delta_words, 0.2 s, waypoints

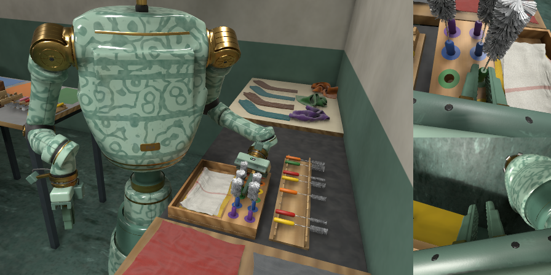R -352 599 671, 2 99 -13, -18 13 97, 15. L 141 581 830, -41 59 -70, -86 0 50, 13. Base. Camera 646, 2 43 90, 100 -5 0

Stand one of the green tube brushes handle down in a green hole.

R right 0 L right 0 tipaway 0 close 4 B500500500
